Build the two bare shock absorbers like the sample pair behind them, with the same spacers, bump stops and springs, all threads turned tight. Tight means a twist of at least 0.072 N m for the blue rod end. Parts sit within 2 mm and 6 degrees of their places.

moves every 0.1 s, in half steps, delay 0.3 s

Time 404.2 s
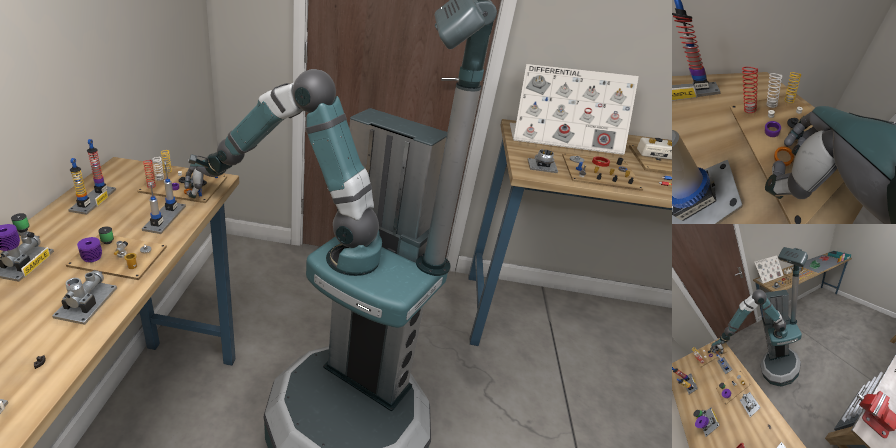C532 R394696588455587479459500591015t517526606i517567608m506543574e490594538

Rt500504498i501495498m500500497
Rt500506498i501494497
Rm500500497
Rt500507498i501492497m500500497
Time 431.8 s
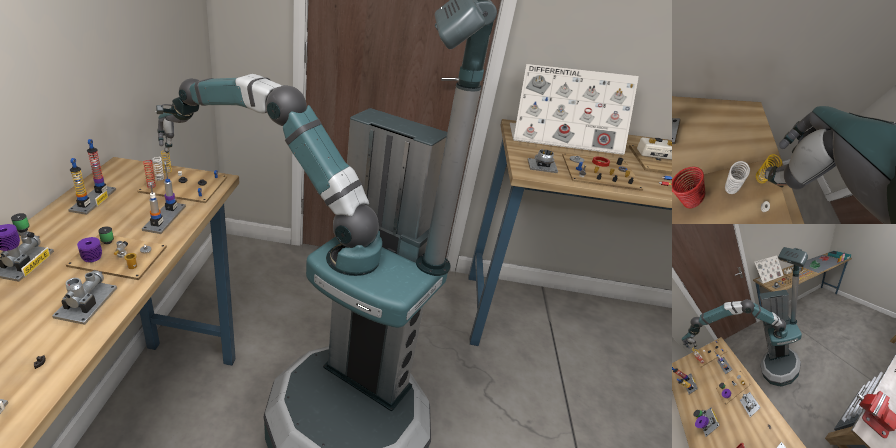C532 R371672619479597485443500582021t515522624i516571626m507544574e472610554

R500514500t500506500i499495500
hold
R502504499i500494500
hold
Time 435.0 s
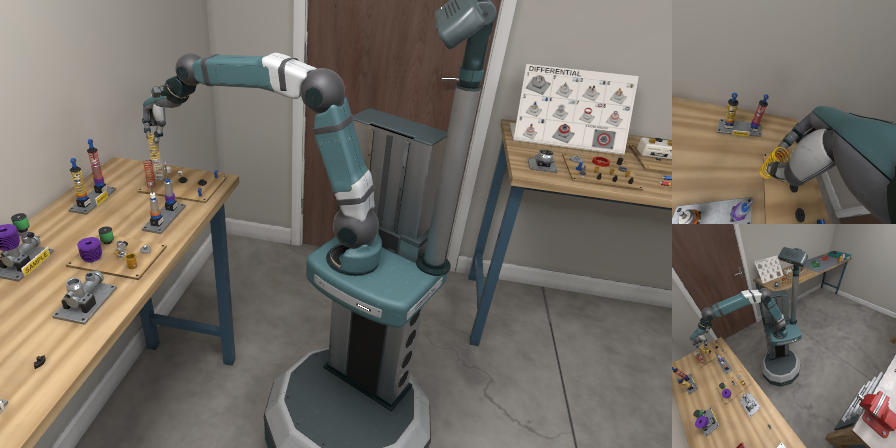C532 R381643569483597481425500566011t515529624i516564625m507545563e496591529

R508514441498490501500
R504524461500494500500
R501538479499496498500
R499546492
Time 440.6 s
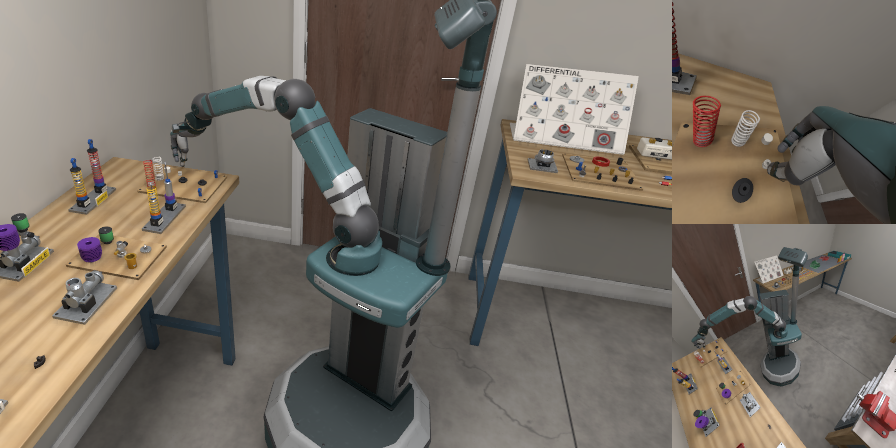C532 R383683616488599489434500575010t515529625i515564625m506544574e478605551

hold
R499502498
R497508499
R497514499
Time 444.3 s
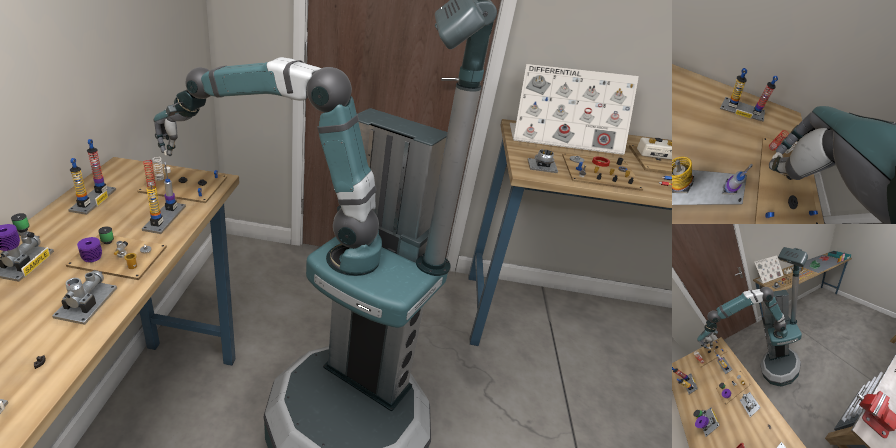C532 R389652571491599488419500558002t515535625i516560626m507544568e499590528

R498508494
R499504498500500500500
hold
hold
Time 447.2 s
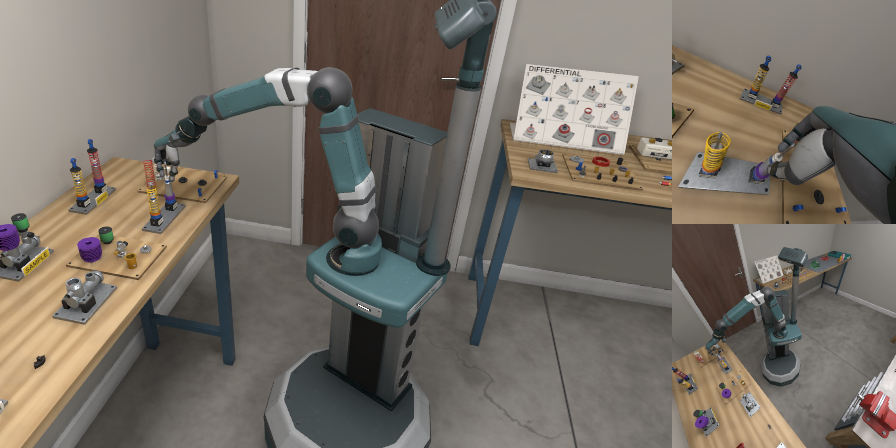C532 R389668564490599486417499555012t515528625i515566626m507544570e499590527

R499440504m500500502
R492444513500502500500
R478460528498506501500m500500501
R461482549494512502500
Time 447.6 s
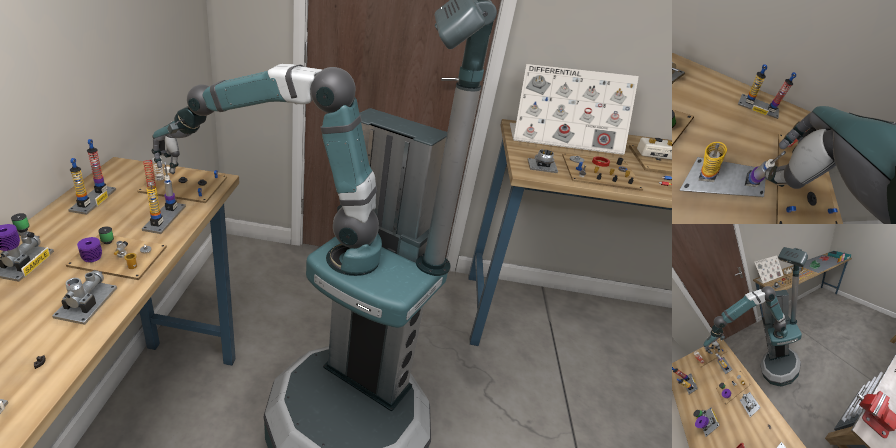C532 R389659564490599487417499555021t515522625i515571626m507544573e501589527

R447502568495516504500
R440520581496518506500
R441532583494518506500
R445542577496518506500
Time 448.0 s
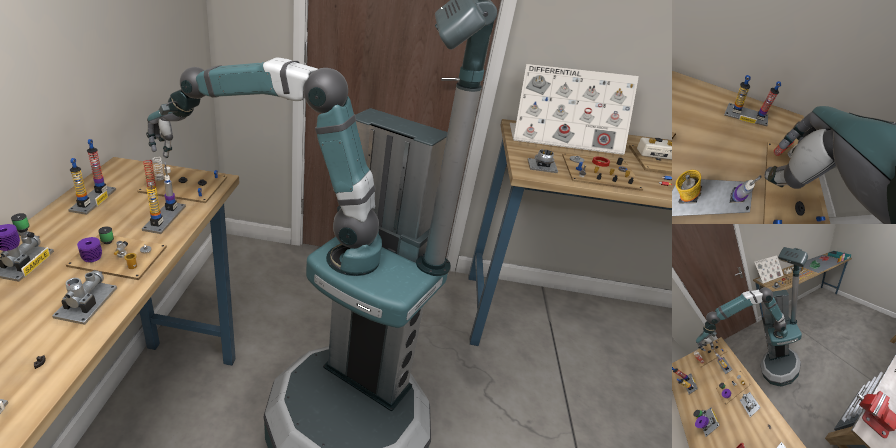C532 R383652572489598485421500561021t515522625i515572626m507544574e497591529

R452546566496514506500
R465546547497510505500
R480542530499506503500
R492532513
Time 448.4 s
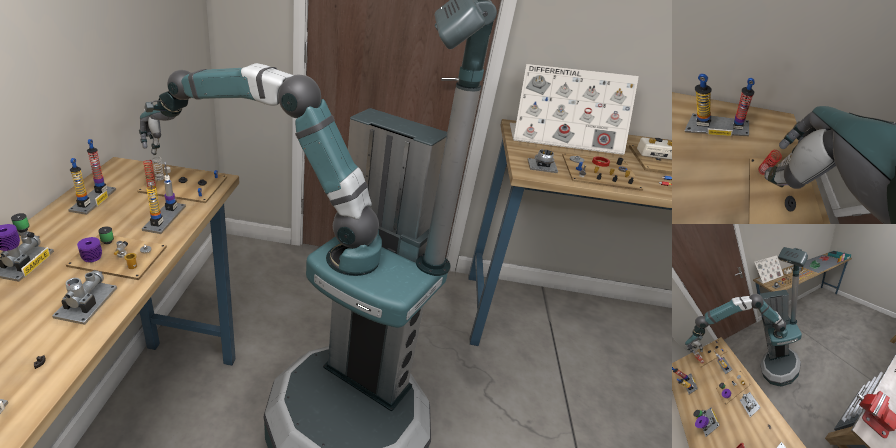C532 R370660589483597483429501571021t515522625i515572626m507544574e482598539

R499518504
R503508501
hold
hold
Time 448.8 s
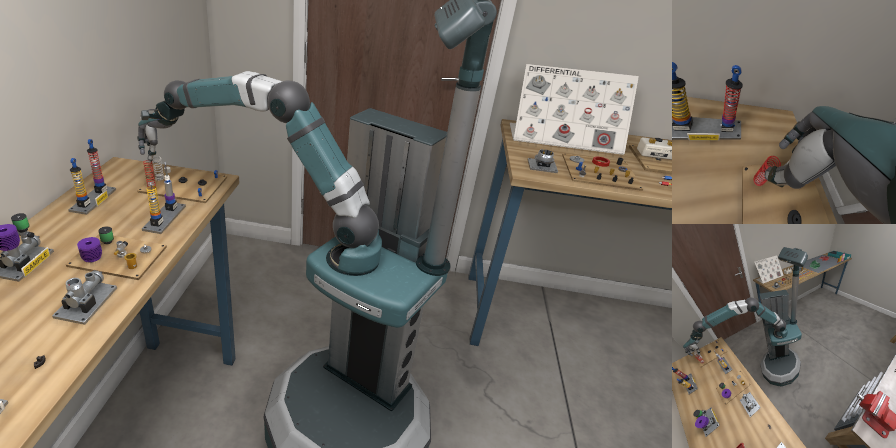C532 R366668594481597482432501573021t515522625i515572626m507544574e475603543

R499508498
R499516498
R499522498
R500524500
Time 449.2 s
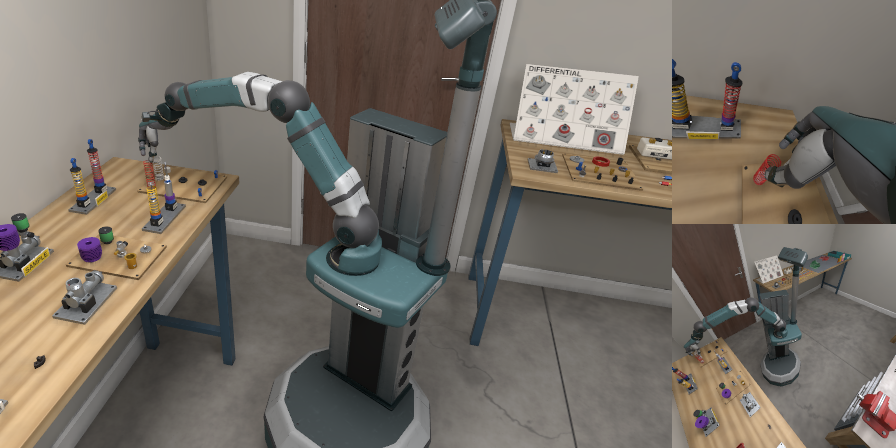C532 R366668594481597482432500573021t515522625i515572626m507544574e475603543

R500520500
R500514500t500507500i500493500
R500506500
R500504500t500507500i500493500
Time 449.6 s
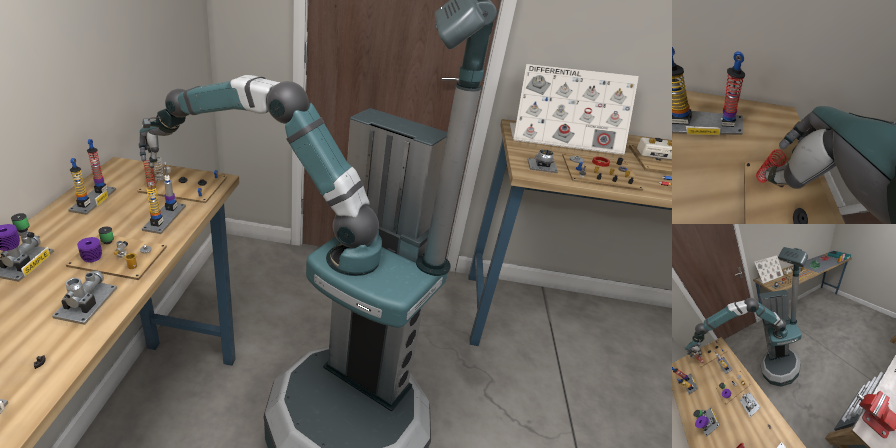C532 R366673594481597482432500573021t515522625i515572626m507544574e474604544

Rt501504499i501496499
Rt501508498i501491498m500500499
Rt501512496i502488496m500500497
Rt501513496i502487496
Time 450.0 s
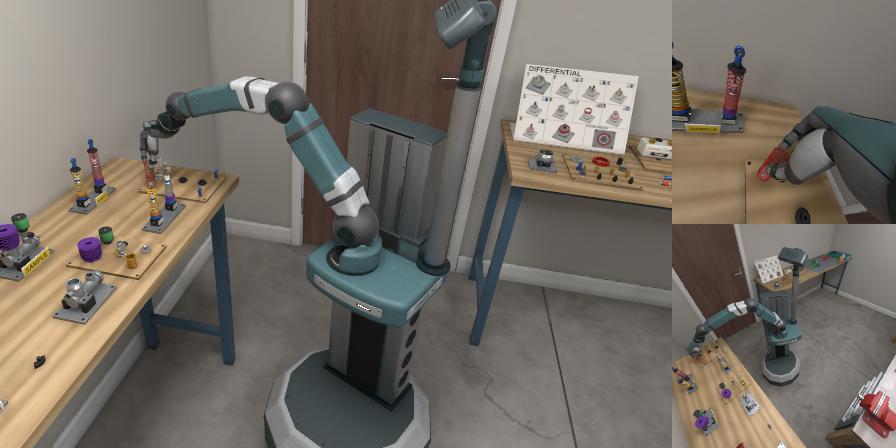C532 R366675594481597482432500573012t515528625i515566626m507544574e474604544

Rt501513496m500500497
Rm500500497
Rm500500497
Rm500500497
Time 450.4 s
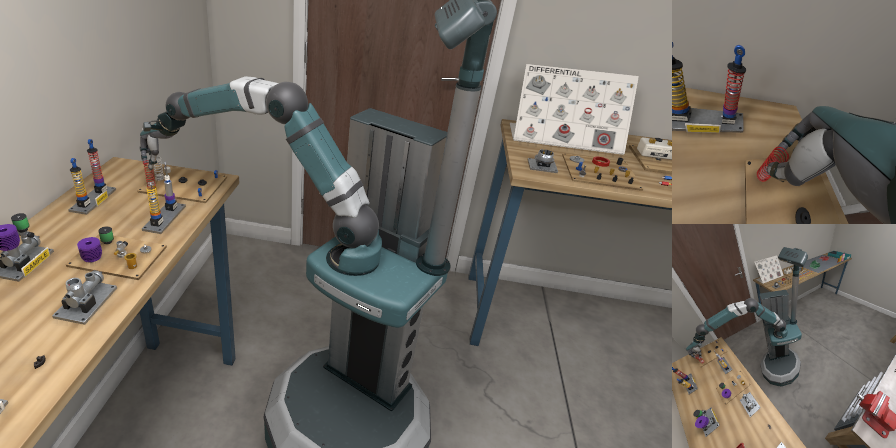C532 R366675594481597482432500573011t515529624i516564625m507544571e474604544

R502498499
R502488499m500500497
R501478497
R503460495m500500497
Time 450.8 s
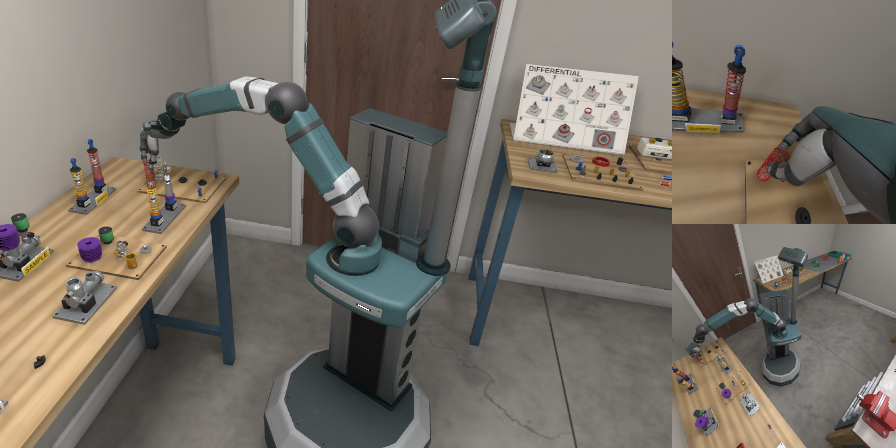C532 R366675594481597482432500573010t515529624i516564625m507544567e474604544

R507444489
R521432474500498500500
R532426458500496500500m500501499
R541424446500494500500
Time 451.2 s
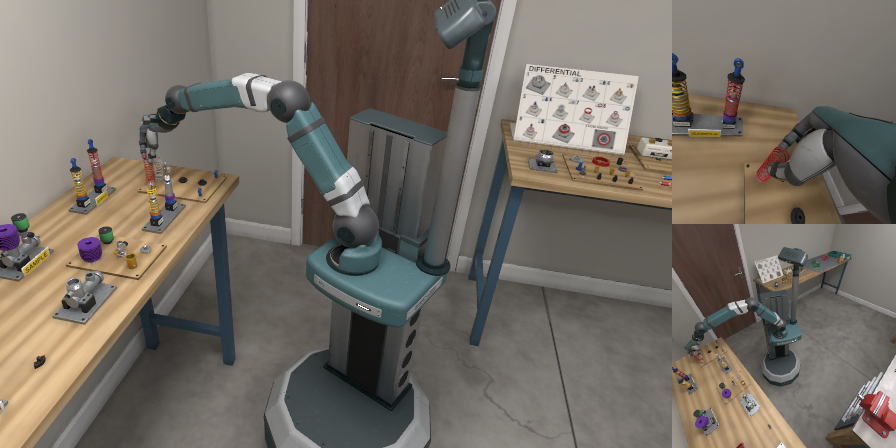C532 R366668593481597482432500573011t515529624i516564625m507544564e475603543

R545424443500494500500
R548426440500494500500
R546430436499494498500
R545440439499494498500
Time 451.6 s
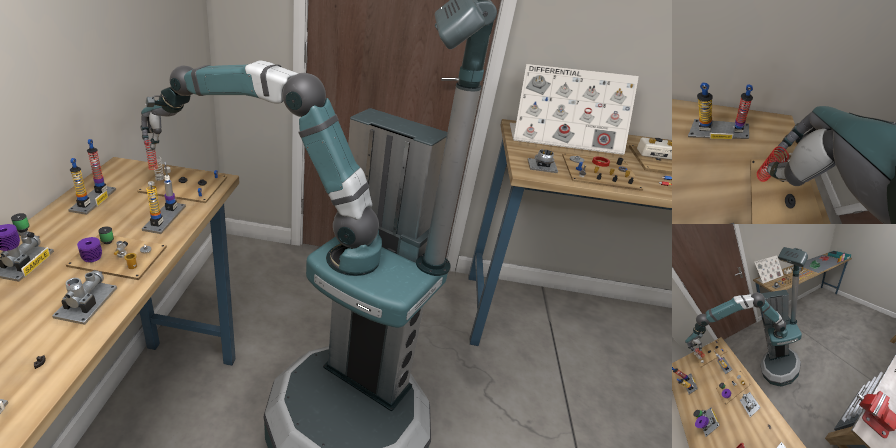C532 R375650582481597482429499571011t515529624i516564625m507545563e488595535

R541450445499494498500
R533464453499494498500
R526482464499496498500
R515508476500496500500
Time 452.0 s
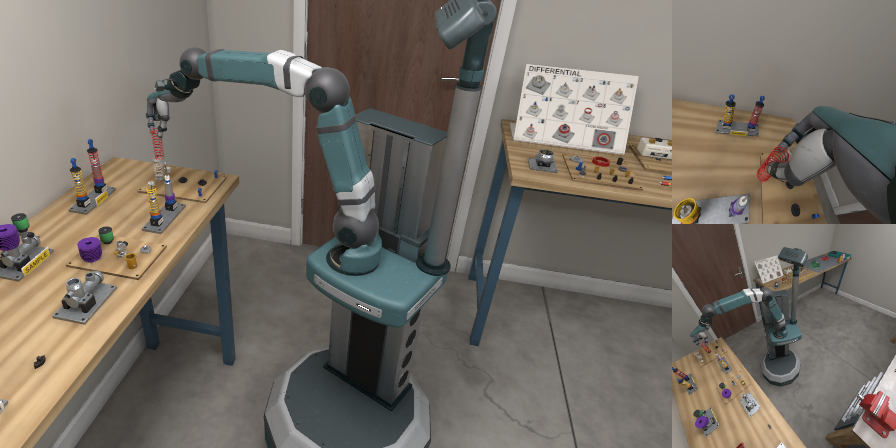C532 R384638571482597481426500568011t515529624i516564625m507545563e497590529

R506532487500498500500
R501548496
R498550501
R500538500
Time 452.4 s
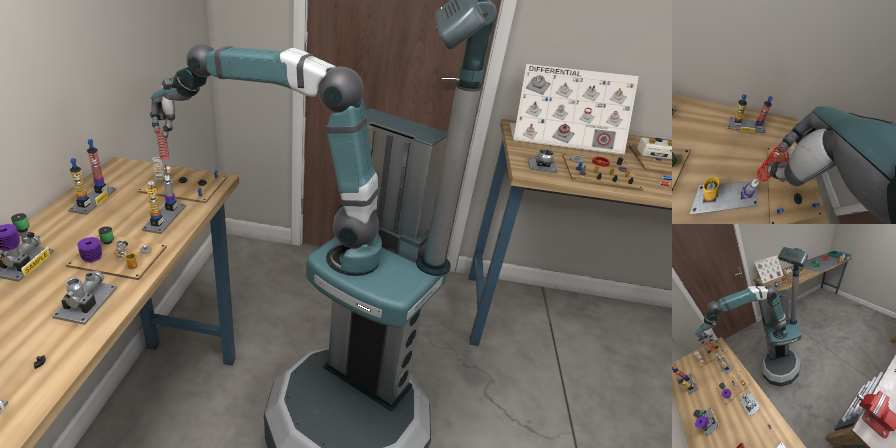C532 R390636564483597481424500565011t515529624i516564625m507545563e505588525

R500524500
R500510500
hold
hold
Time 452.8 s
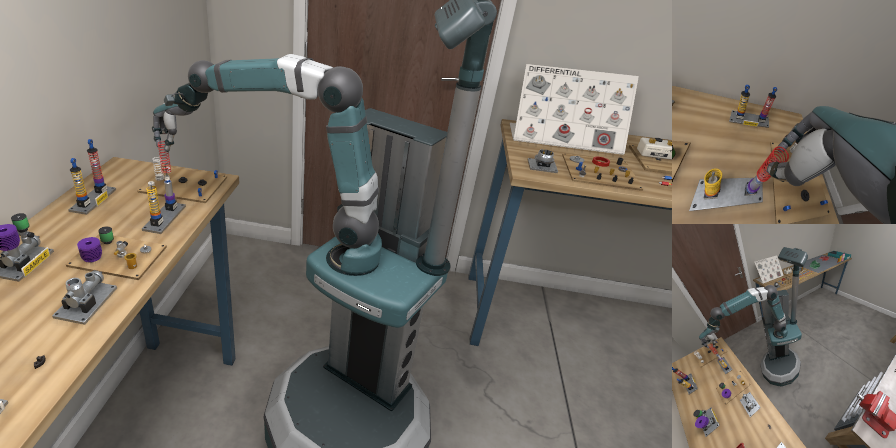C532 R390646564483597480424500565011t515529624i516564625m507545563e505588525

R499506503
R499512503502498499500
R498518501
R500522500
R500530500
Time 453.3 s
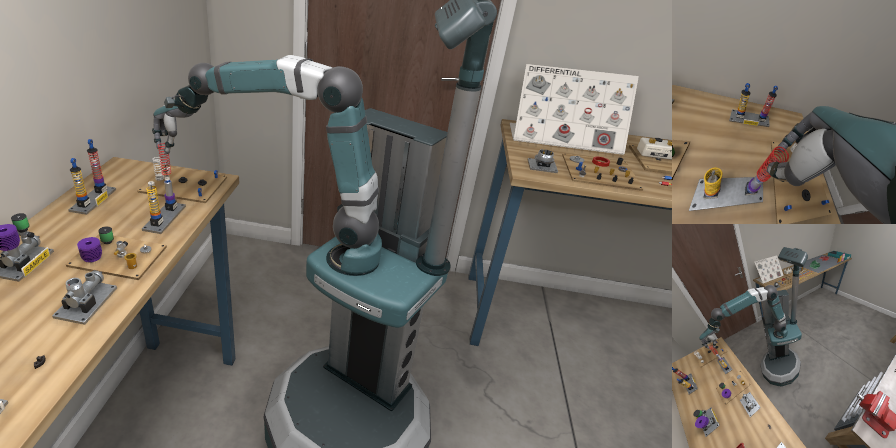C532 R389647564483597480424500565011t515529624i516564625m507545563e504589526

R500540500
R500544500
R500540500
R500534500
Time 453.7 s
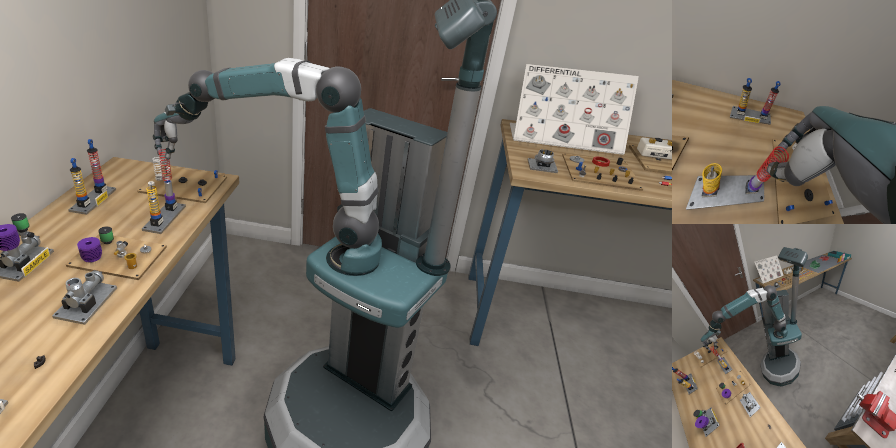C532 R389652564483597481424500565011t515529624i516564625m507545563e503589526

R502528499
R500518500
R500510500
hold
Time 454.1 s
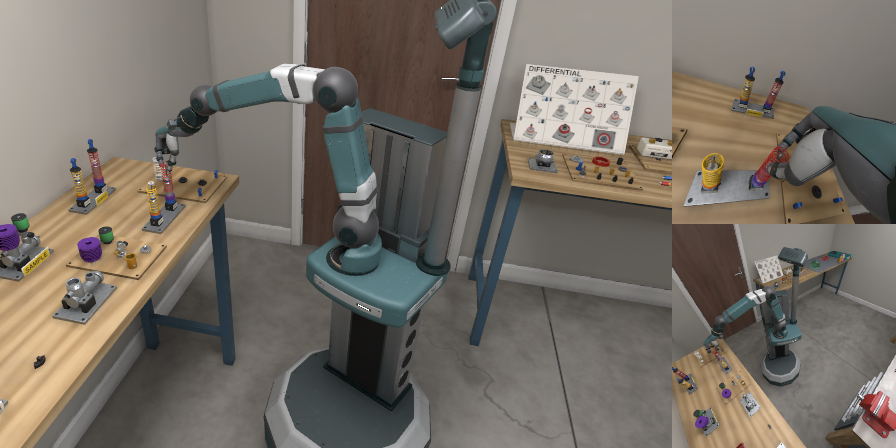C532 R389661564483597481424500565011t515529624i516564625m507545563e502589527

hold
hold
Rt502512497
Rt502507499i500495499
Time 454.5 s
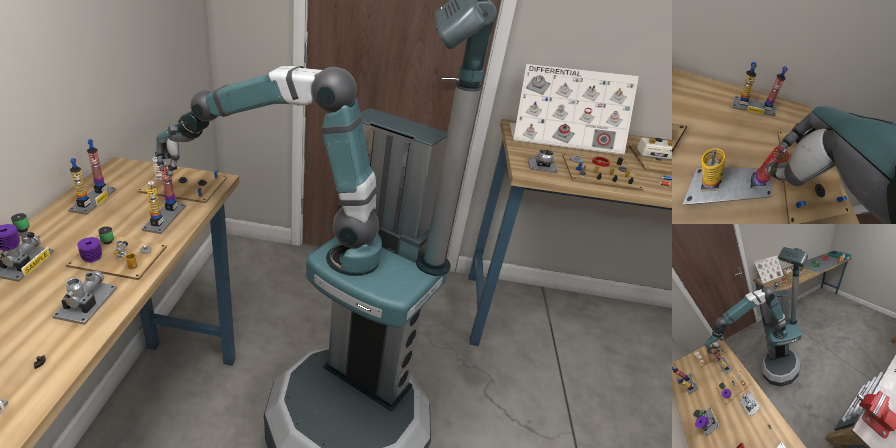C532 R389663564483597481424500565011t515529624i516564625m507545563e501589527

Rt501491502i499510502m500499503
Rt500474502i499528502m499499506
Rt499465500i499532500m499499507
Rt500471498i501529496m500500506
Rt500482496m500500506
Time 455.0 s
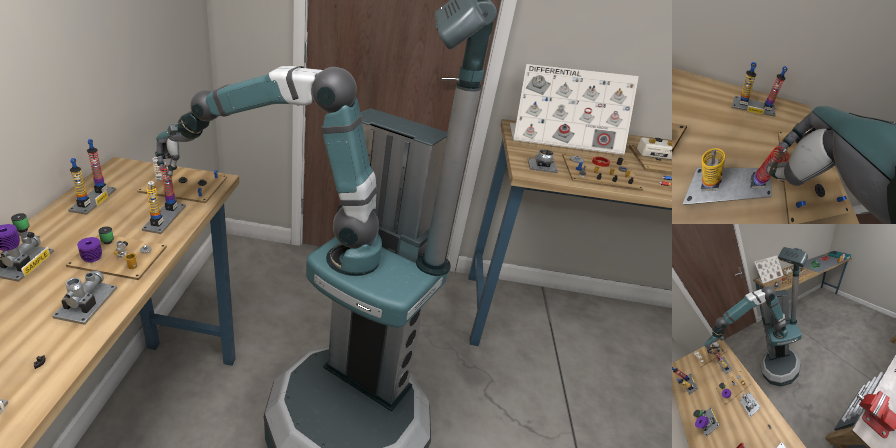C532 R389663564483597481424500565013t516527625i515566626m507545563e501589527

hold
hold
hold
hold
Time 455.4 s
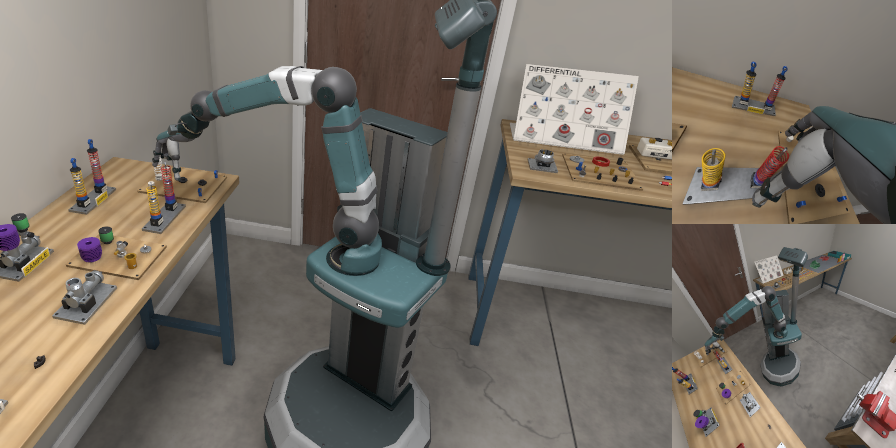C532 R389664564483597481424500565066t516492624i515603625m506544572e501589527

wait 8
R499498504t500508501i500496501
R499498511500502500500t500516500i500488501
R500502519500504500500t500516497i500487501
R499506528500506500500t500514491i500491498
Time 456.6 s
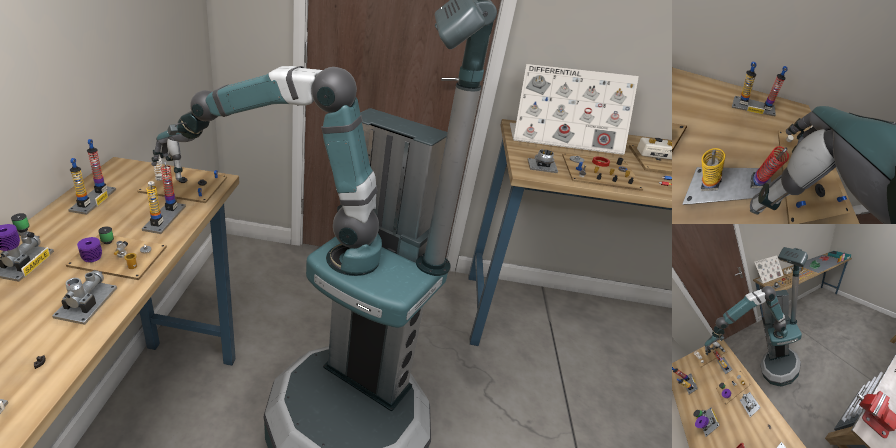C532 R389664564483597481424500565071t516488623i515604624m506544574e501589527

R498512539500508500500t500513484i500491489
R499520549500510500500t500511486i500488482
R498526558500510500500t500511491i500490485
R497528562500510500500t500508497i501491492
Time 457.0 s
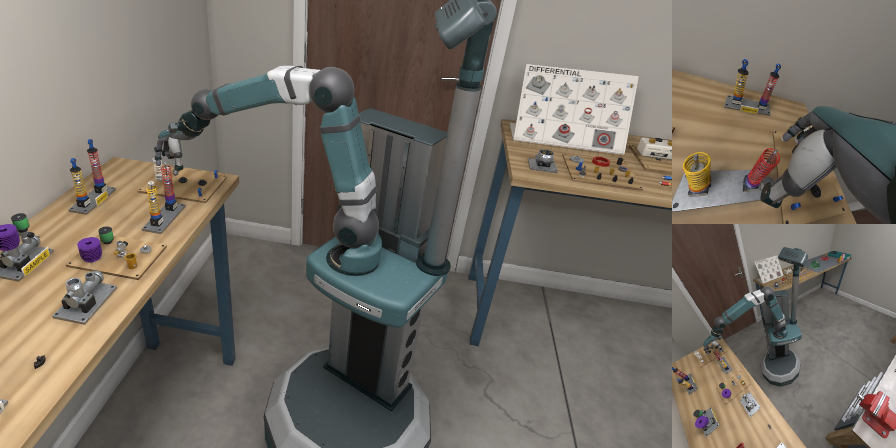C532 R389664569483597481426500567043t516509618i516589625m506544574e500590528

R496532564500512500500i501497498
R498534566500512500500i501495500
R498536566500510500500
R500538563501510502500i500497500
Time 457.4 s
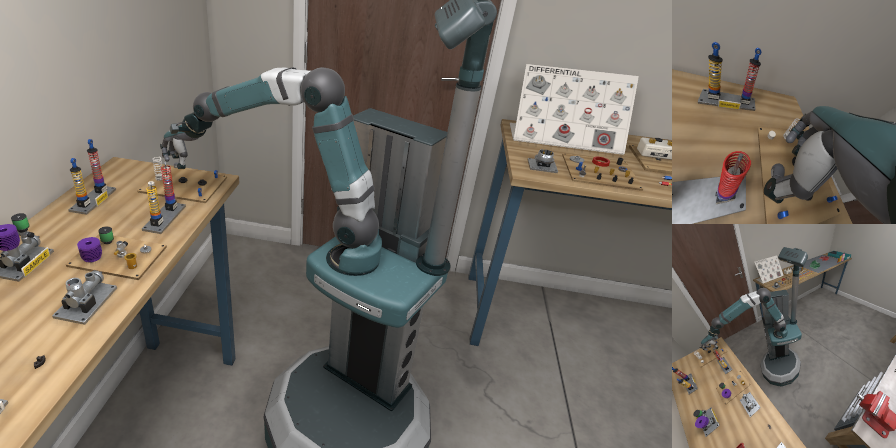C532 R388671583481597482432500574022t516522606i516574607m506544574e493592534

R500538557501508502500t500498499
R499536549500508500500t501500500
R499532540500506500500t500501500i500497499m500500499
R500532532500504500500t501504499i501495498m500500497
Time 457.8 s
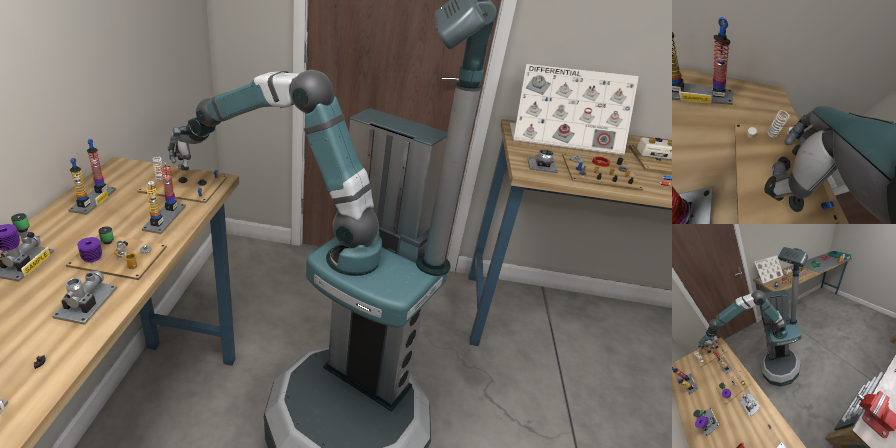C532 R387678595480597484438500578019t516523606i517571608m506544574e489595539

R502528520t500501500i500501500m500500501
R501524510501502502500m500500501
R501518502t500498501
R500510500
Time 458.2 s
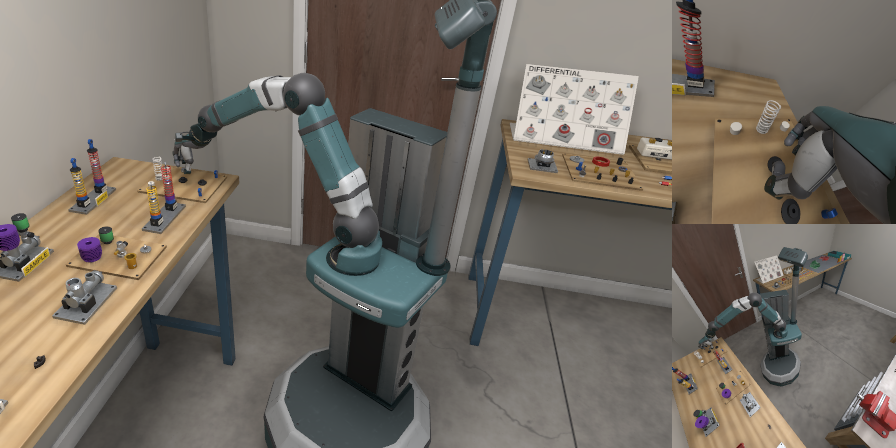C532 R387685603480597484441501581016t517525606i517567606m506544572e484599544

Rt500499500
hold
hold
R500508500
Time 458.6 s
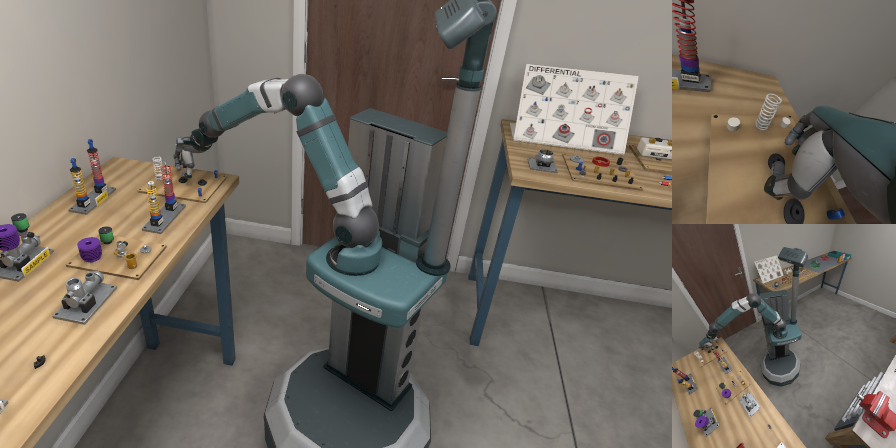C532 R387689604479597485441500581019t517523606i517571607m506544574e483600545

R500516500
R500522500
R500526500
R500520500
R500512500t500505500i500495500
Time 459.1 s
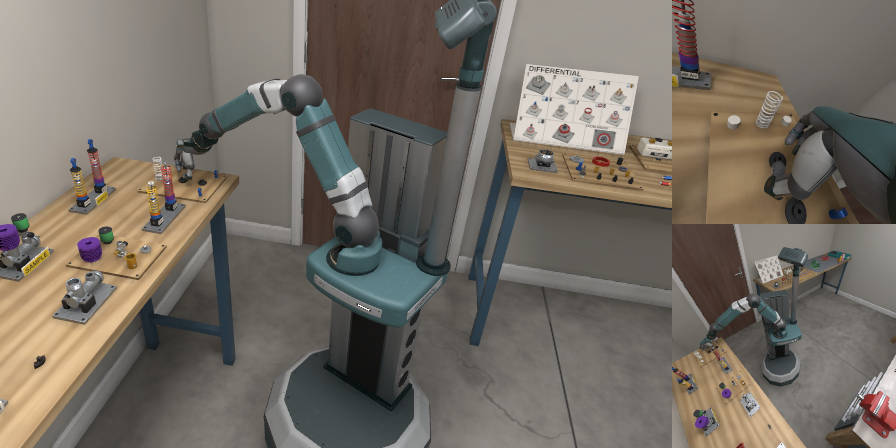C532 R387690604479597485441500581019t517523606i517571607m506544574e482600546

R502506499
Ri501495500
R500502500i500497500
Rt500497500i500499500
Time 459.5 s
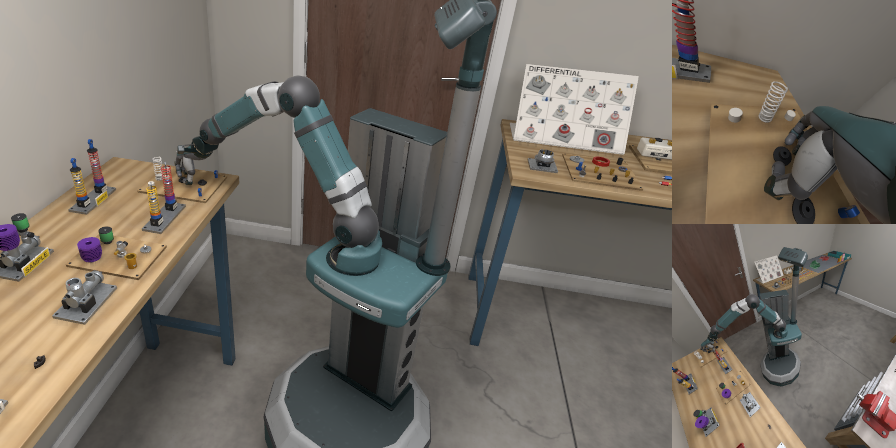C532 R387695604479597485441500581018t517524606i517570607m506544574e481601546

Rt500500499i500497499m500500499
Rt500501499m500500497
Rt500503499i500496499m500500497
Rt501503499i501496499m500500497
Rt501504499i501495498m500500497
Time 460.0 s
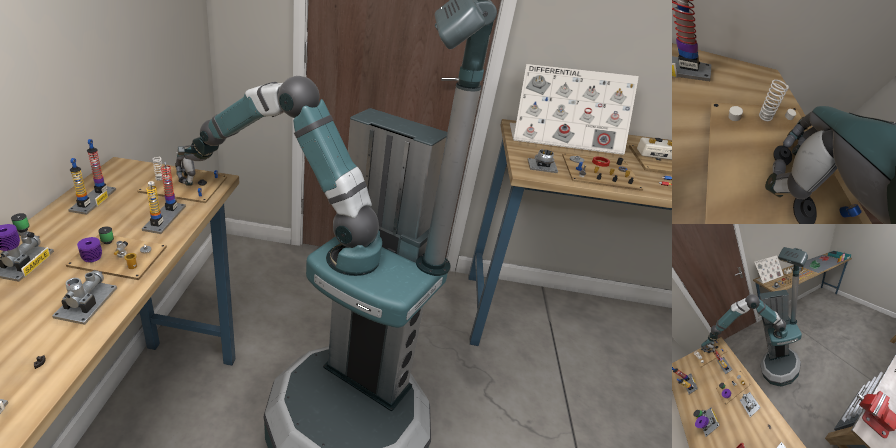C532 R387695604479597485441500581013t517526606i518565607m506544573e481601547

Rt500504499i501494498m500500497
R500498500m500500497
R500490500t500505498i501493497m500500497
R499476498
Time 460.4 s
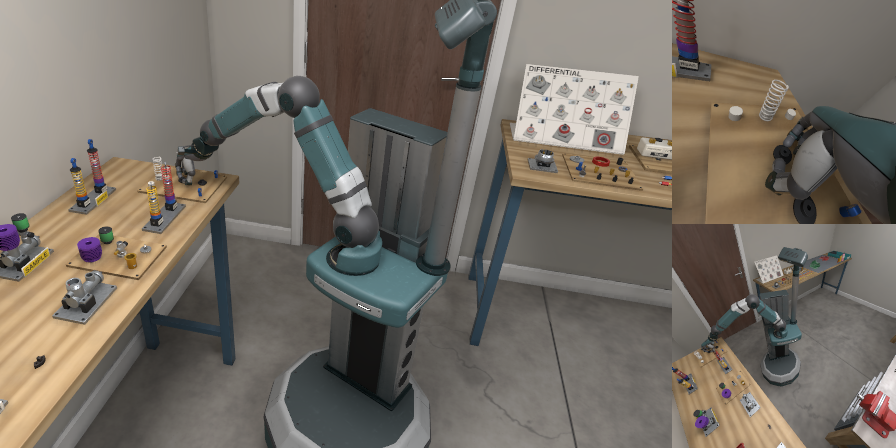C532 R387695604479597485441500581013t518527606i518565608m506544569e481601547

R500454487500498500500t500507497i501492497m500500497
R500436475500496500500
R498422456500492500500
R497416440500490500500i501493498m500501499
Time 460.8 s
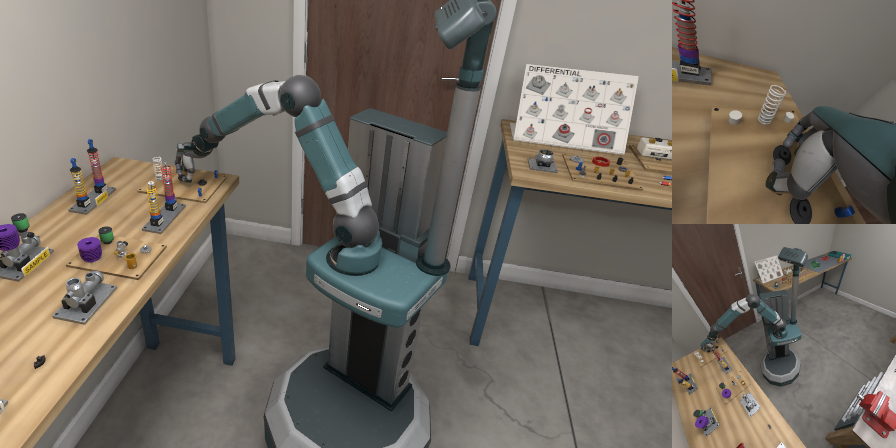C532 R387691603479597484441500581012t518527607i518564607m506544566e481601546

R495418428500488500500
R495422422500486500500t500506497i501494498m500501499
R495426415499484498500
R495432409499484498500t500505497i501495498
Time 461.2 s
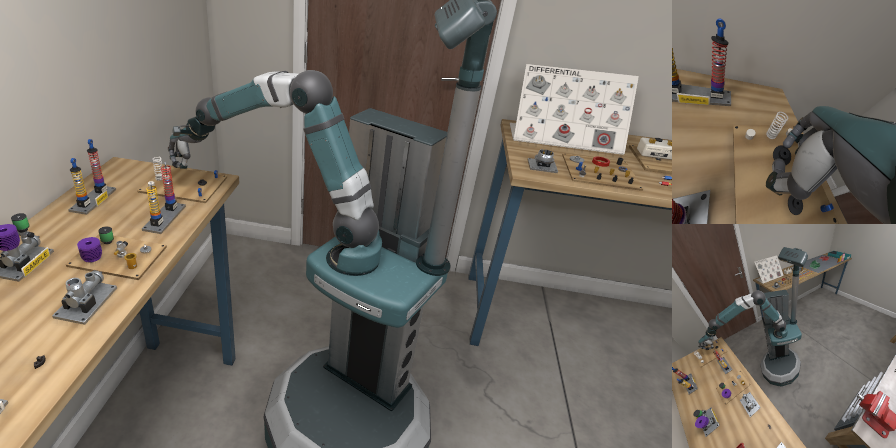C532 R387674593480597484436500577012t517527607i518564608m506544563e488595539

R494440405498484501500
R495446401498482501500
R493456397500480500500t500504497
R493470397500480500500
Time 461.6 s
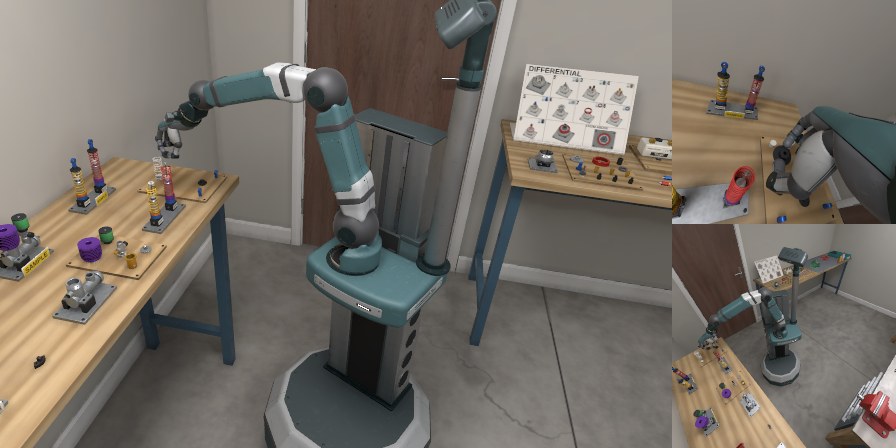C532 R386659574482597482428500569013t517527607i518564608m506545563e496591531

R495494407497482499500
R495518422497486499500
R495538447498490501500
R496546470500494500500
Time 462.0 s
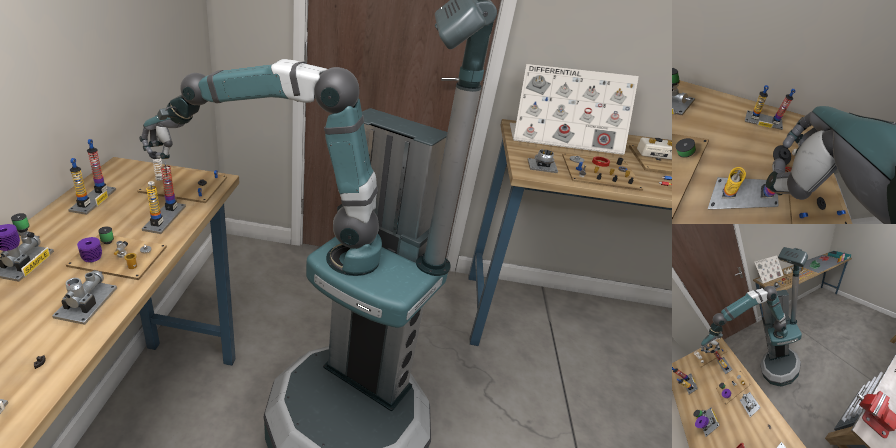C532 R386651553485597480419499558013t517527607i518565608m506545563e503589525

R497540484
R499526492
R501512497
hold
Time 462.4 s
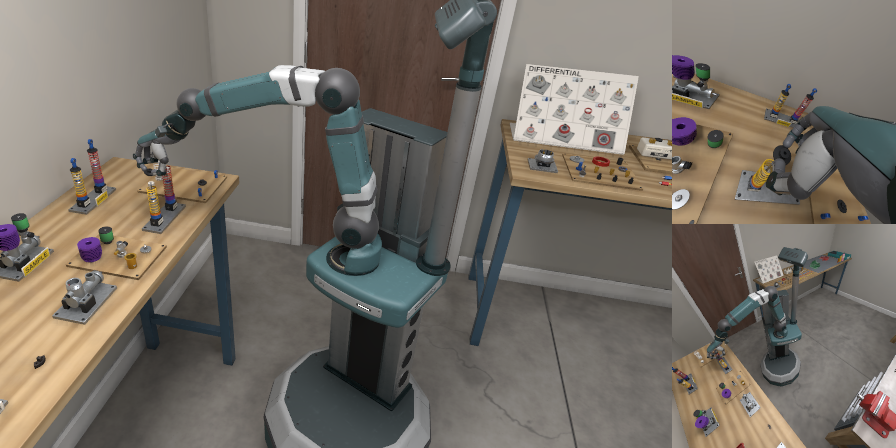C532 R385659544487597478415500553013t517527607i518565608m506545563e503589523

hold
hold
R498502501504496499500
R496508501506492498500
R496514501505494496500
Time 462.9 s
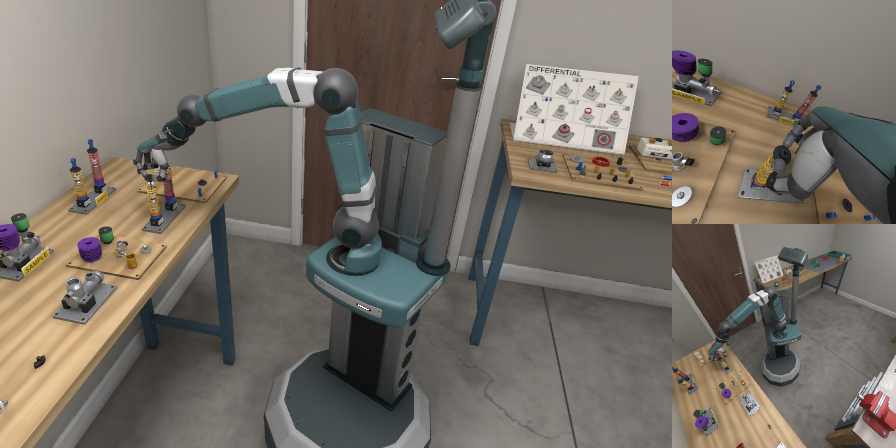C532 R385661543487597478415500553013t517527607i518565608m506545563e502589523

R499518503
R501522502502498499500
R500530500t500505497
R498524501i501494498
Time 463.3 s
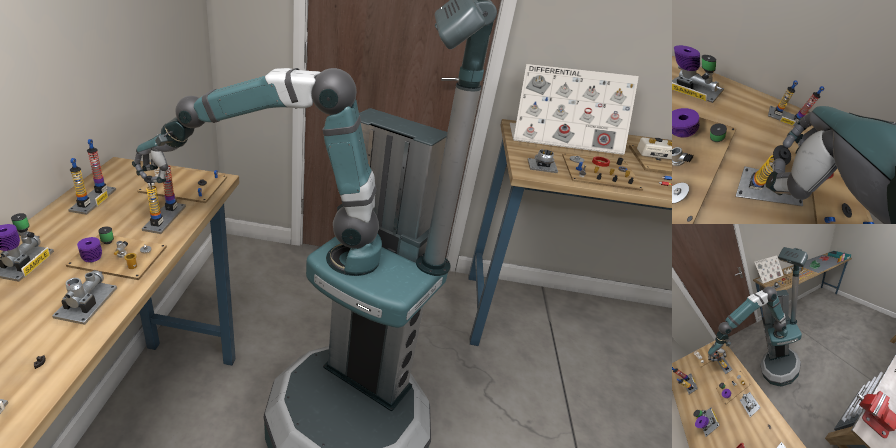C532 R385663543489597480413500549013t517527607i518565608m506545563e501589524

R498514501t500506497
hold
Rt500504498i501495498
R498500501t500501499i500498499
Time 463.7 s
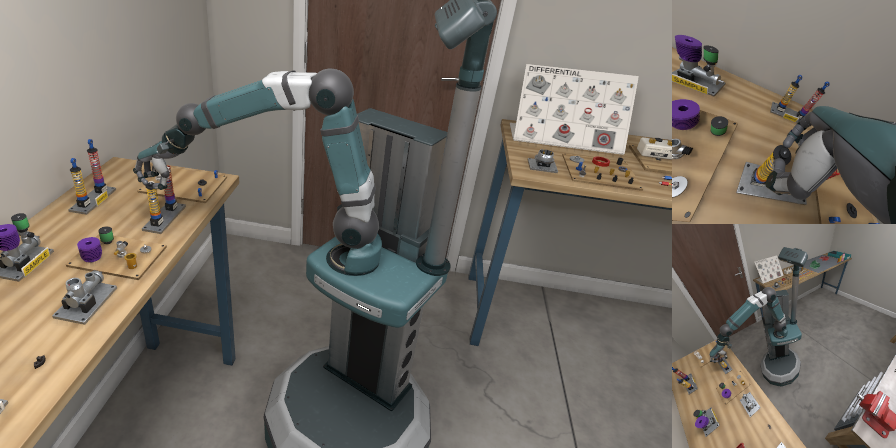C532 R385667543489598481412500548013t518527607i518565608m506545563e499589524

Rt500499500i500501500
Rt500497500i500503500
Rt499494501i499505500
Rt499495500
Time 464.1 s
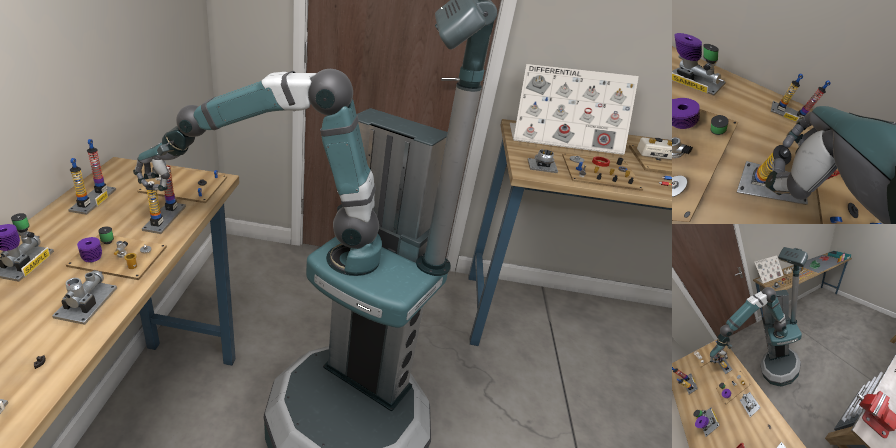C532 R385668543490598481412500548013t518527607i518565608m506545563e499590524

Rt499498500i499503500m500499505
R500498500t500501499m500498507
R500490500m500498508
R503478501500502500500i500500499m500500506
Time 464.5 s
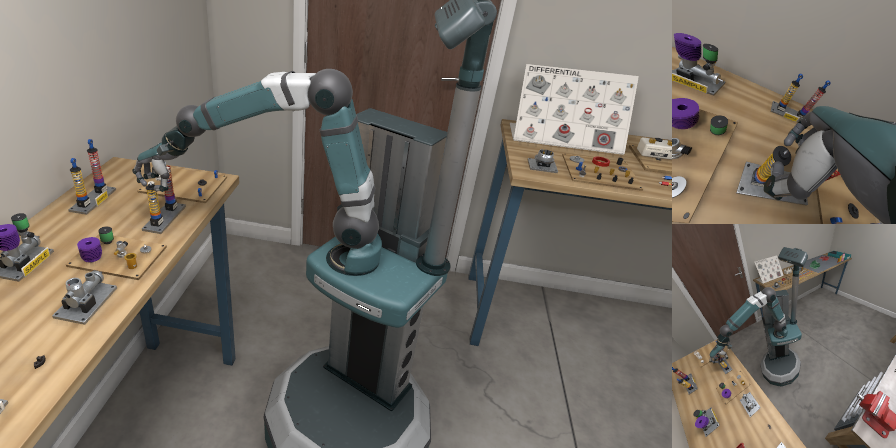C532 R385668544489598481413500548020t517522607i517569608m506545563e499590524

R506460511500504500500m500501504
R508448525500506500500
R513450546500512500500
R522464567498516501500m500500501
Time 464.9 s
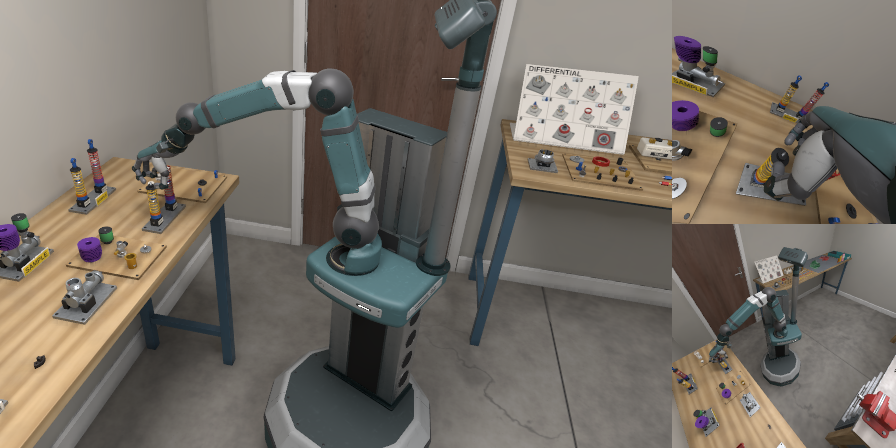C532 R385666544489598481413500549019t517523606i517571608m506543572e500589524

R528484586498520501500
R532504597498524501500
R531522601498524501500
R532534599501522502500
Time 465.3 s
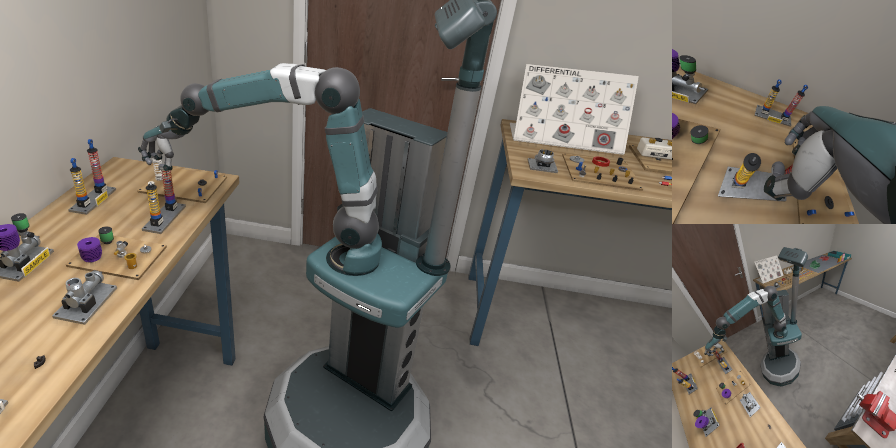C532 R388656553487597481417500556019t517523606i517571607m506544574e503589524

R532542597501522502500
R531550593501522502500
R529560589500520500500
R527564584500518500500
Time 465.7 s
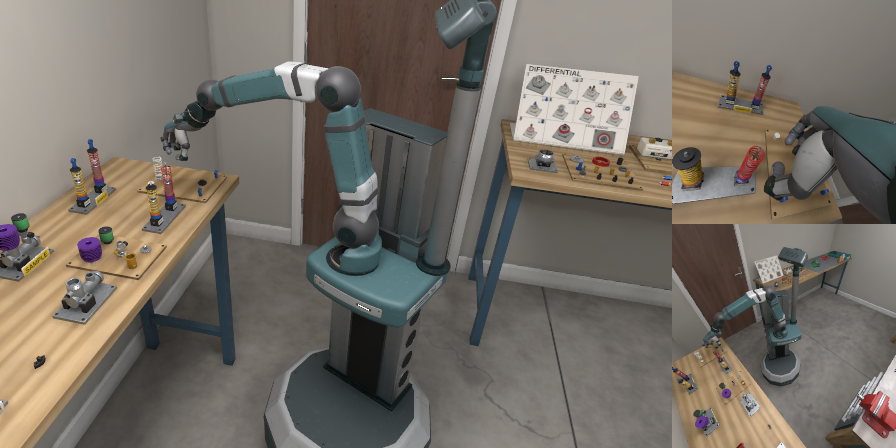C532 R394660574483597482428500570019t517523606i517571607m506544574e503589527

R525568570501516502500
R521568556501512502500
R514562537500508500500
R509552520500504500500
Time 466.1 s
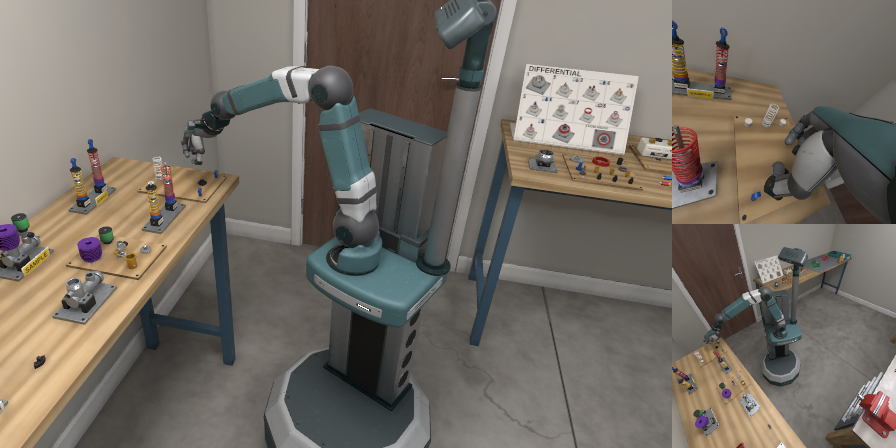C532 R400672592480597484440500580019t517523606i517571607m506544574e499591533

R505536509
R504522505
R501510502
hold
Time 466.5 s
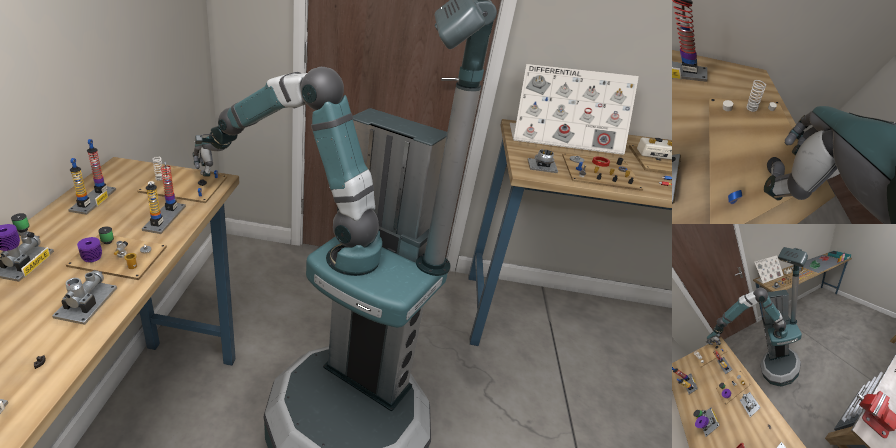C532 R402685601478597485445500583019t517523606i517571607m506544574e494593539

hold
hold
R501508502
R501516502
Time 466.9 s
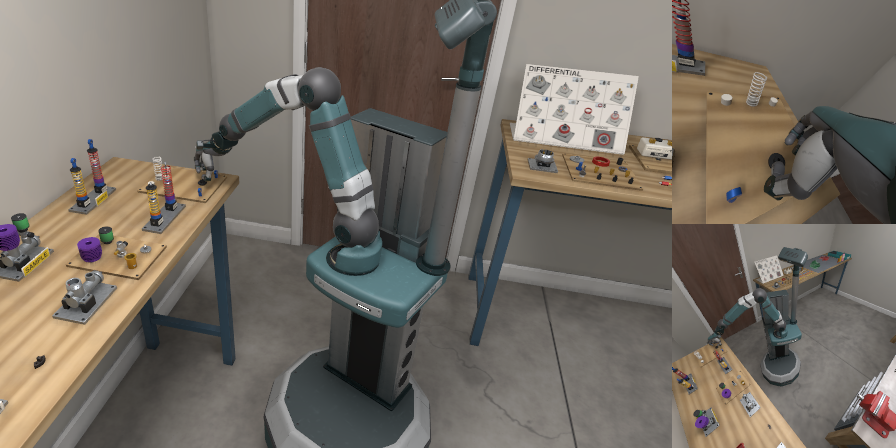C532 R402688601478597486445500584019t517523606i517571607m506544574e493594540

R500522500
R500526500
R500522500
R500514500t500505500i500495500
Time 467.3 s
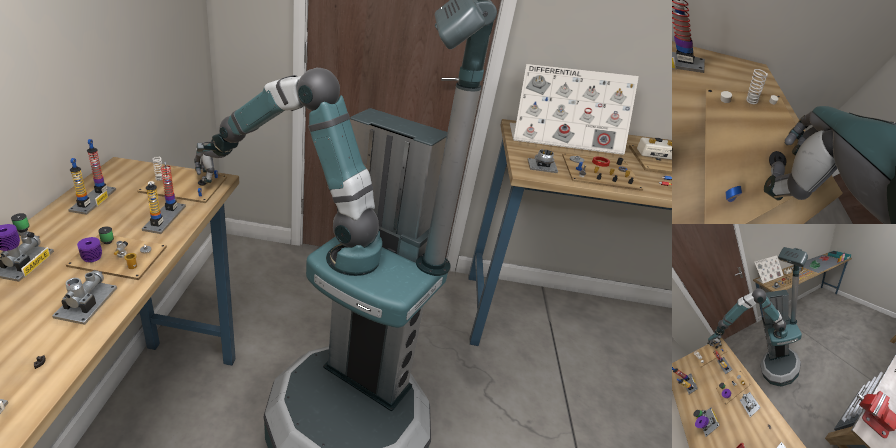C532 R402691601478597486445500584019t517523606i517571607m506544574e492594540

hold
R500502500i500495500
Rt500502500i500497500
Rt500498500i500499500
